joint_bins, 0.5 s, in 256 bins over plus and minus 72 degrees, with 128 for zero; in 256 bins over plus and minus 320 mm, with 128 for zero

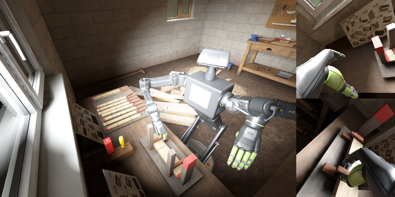R joints 85 35 -93 102 96 -50 -20, 440 -13 107, 1 0 -100, 12 99 0, 12, tips 14 32 124, 23 58 125, 7 59 125, -10 43 56, -22 42 51. L joints 8 110 23 118 95 -81 48, 386 383 361, 0 0 -100, -97 -26 0, 96, tips 15 12 123, 21 -106 124, 4 -106 125, -13 -107 122, -28 -104 102. Torso joints 413. Base. Camera 860 440 896, -46 -66 -59, -81 59 -3

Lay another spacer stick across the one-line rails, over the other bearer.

128 128 128 128 128 128 128 57 128 125 128 128 131 128 128 131 128 128 128 129 128 128 128 128 128 128 128 128 128 128 255 128 128 128 128 128 128 128 128 128 128 128 128 128 128 128 128 128 128 128
